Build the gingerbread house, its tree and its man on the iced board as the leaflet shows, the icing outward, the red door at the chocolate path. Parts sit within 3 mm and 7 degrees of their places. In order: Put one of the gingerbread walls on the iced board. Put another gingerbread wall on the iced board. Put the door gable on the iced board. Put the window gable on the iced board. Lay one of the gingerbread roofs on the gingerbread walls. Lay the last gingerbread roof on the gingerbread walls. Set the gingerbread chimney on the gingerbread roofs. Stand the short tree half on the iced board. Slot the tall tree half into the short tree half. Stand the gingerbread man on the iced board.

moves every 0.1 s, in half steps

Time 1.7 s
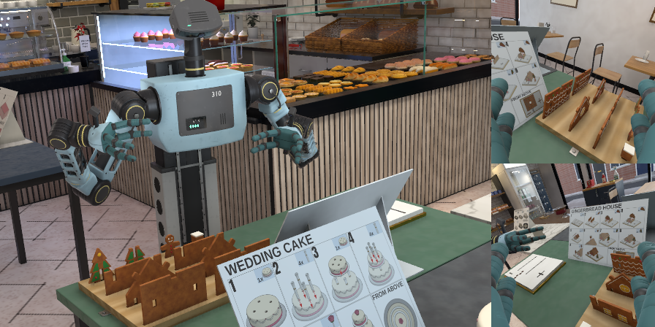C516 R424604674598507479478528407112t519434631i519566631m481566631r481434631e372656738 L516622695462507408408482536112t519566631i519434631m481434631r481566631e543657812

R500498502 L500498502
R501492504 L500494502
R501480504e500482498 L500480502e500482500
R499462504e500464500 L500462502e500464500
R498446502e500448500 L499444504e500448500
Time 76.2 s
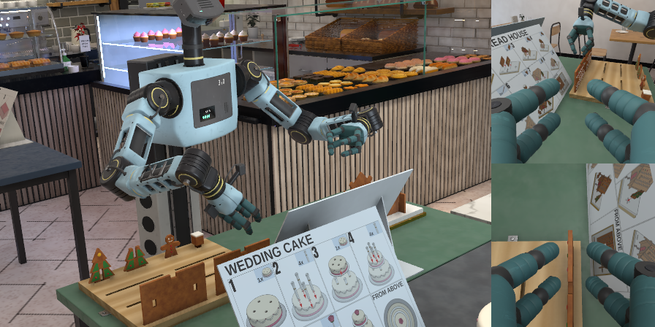C516 R493646619550577541563501422024t519480631i519520631m481520631r481480631e415624652 L559624704444514419418499557023t518520631i519480631m481480631r481520631e544634808

B498484501
hold
hold
hold
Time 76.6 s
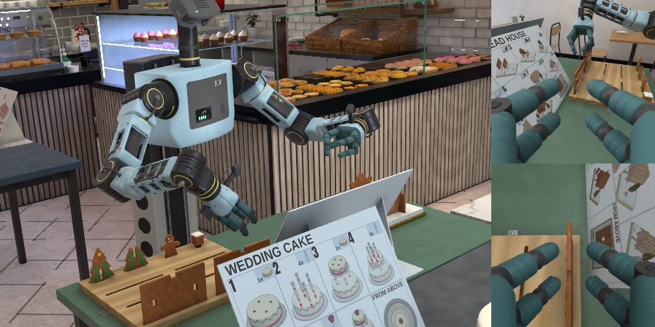C516 R491646618550577541563501422024t519480631i519520631m481520631r481480631e413624649 L558624702444514419418499557023t518520631i519480631m481480631r481520631e542634806

hold
hold
hold
hold
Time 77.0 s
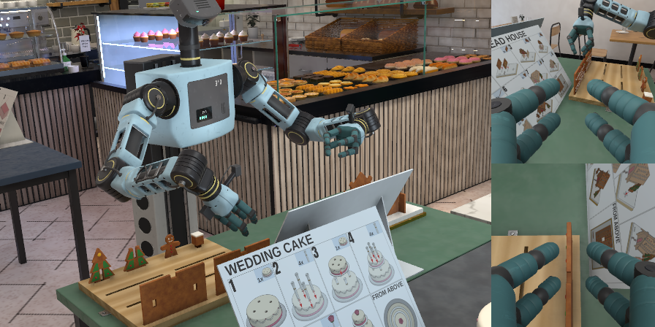C516 R491646617550577541563501422024t519480631i519520631m481520631r481480631e413624649 L558624702444514419418499557023t518520631i519480631m481480631r481520631e542634806

hold
hold
R497518505
R493540507
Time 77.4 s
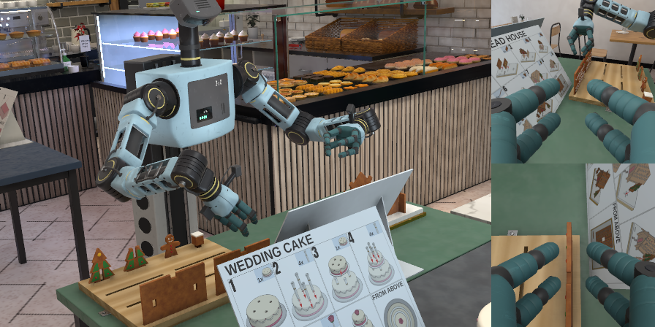C516 R491647618550577541563501422024t519480631i519520631m481520631r481480631e413624649 L558624702444514419418499557023t518520631i519480631m481480631r481520631e542634806

R494564511
R496576515500502498500
R503576516
R509572517t500501500i500499500m500499500r500501500
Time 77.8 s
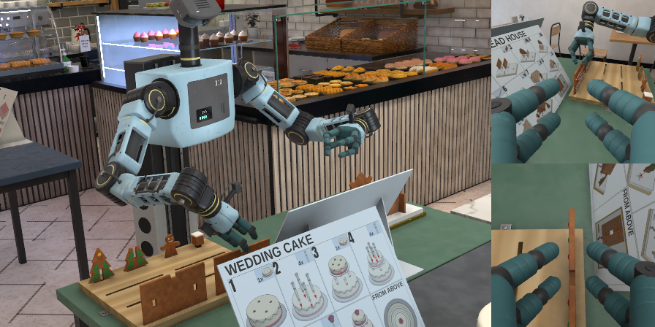C516 R491658619551576540562500422024t519480631i519520631m481520631r481480631e411627652 L558624702444514419418499557023t518520631i519480631m481480631r481520631e542634806

R513562516t500504499i500493498m500493498r500506498
R513554514t500503500i500497500m500497500r500503500
R508536513t500505499i500492498m500493498r500507498
Rt500499500i500501500m500501500r500499500
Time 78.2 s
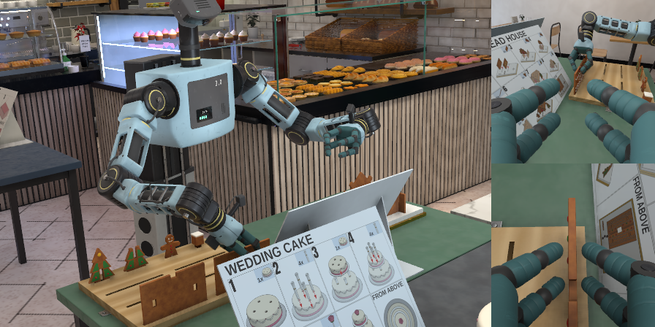C516 R493666621551576540562500422014t519484631i519514630m481515630r481485630e412630654 L558624702444514419418499557023t518520631i519480631m481480631r481520631e542634806

Rt500499500r500499500
Rt500504501i500497501m500498501r500502501
R500500502t500504501i500497501m500497501r500503501
Rt500505500i500496500
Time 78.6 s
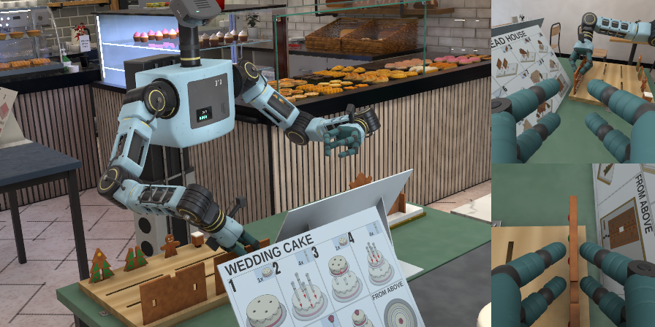C516 R493667621551576540562500422010t519487632i519513631m481514631r481486631e412631655 L558624702444514419418499557023t518520631i519480631m481480631r481520631e542634806

Rt500506500i500495500m500496500r500504500
Rt500506500i500495500m500495500r500505500
Rt500505500i500495500m500495500
R498498502t500500499i500500499m500498500r500504500
Rt500503499i500497499r500501500
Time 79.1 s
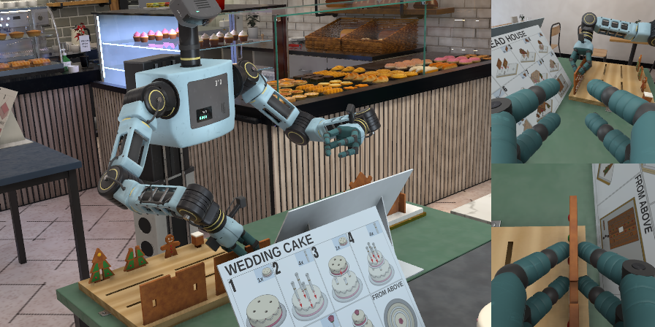C516 R493667621551576540562500422005t519490632i519511632m481511632r481490631e412631654 L558624702444514419418499557023t518520631i519480631m481480631r481520631e542634806

Rt500509496i500489495m500490495r500509496
Rt500514494i500481491m500482491r500516492
Rt500517492i500476487m500477487r500521488
Rt500516492
Rm500478488
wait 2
R498476502
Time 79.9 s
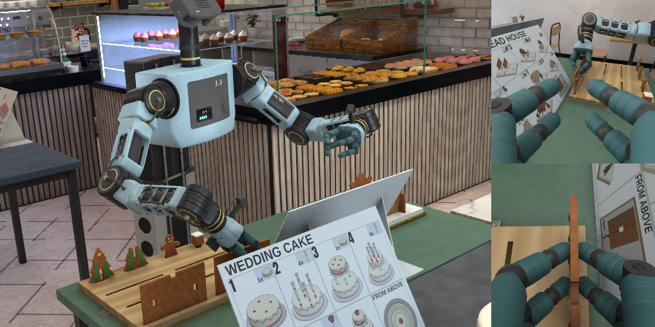C516 R493667621551576540562500422001t519492631i519510631m481509631r481492630e412631655 L558624702444514419418499557023t518520631i519480631m481480631r481520631e542634806

R498454502
R503434504500502502500
R507426507503508504500
R522430512507518505500
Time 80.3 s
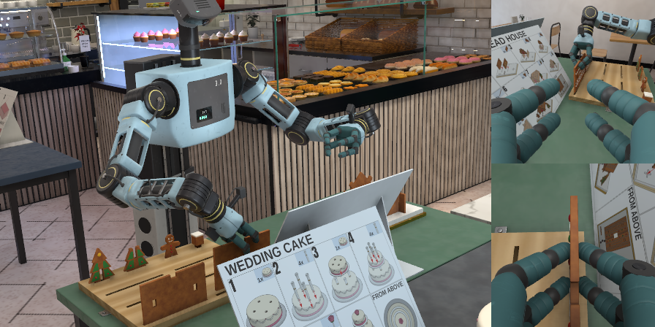C516 R493659621550577540561501421001t519493631i519510631m481509631r481492630e412629653 L558624702444514419418499557023t518520631i519480631m481480631r481520631e542634806

R536436518514530508500
R546444520518538509500
R551448524520544509500
R551450524522546508500
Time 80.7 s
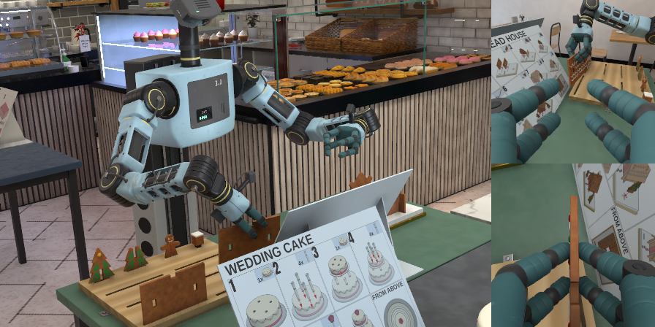C516 R500650624554576536546510412001t519493631i519510631m481509631r481492630e414628652 L558624702444514419418499557023t518520631i519480631m481480631r481520631e542634806

R551452526522546508500
R553450525523546506500
R553452525523546504500
R553452525523546502500
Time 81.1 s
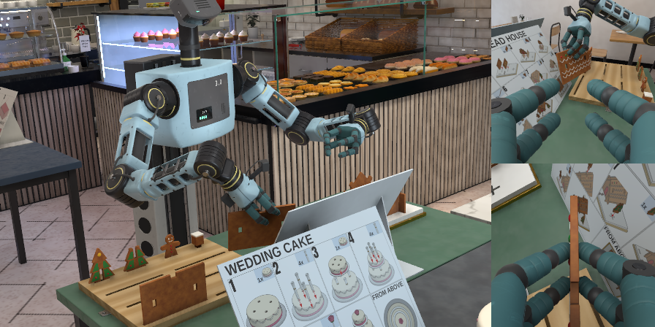C516 R508643627559575532523522405001t519493631i519510631m481509631r481492630e418629652 L558624702444514419418499557023t518520631i519480631m481480631r481520631e542634806

R553452525523546502500
R553450525522546500500
R553450525524546500500
R551452526524546498500
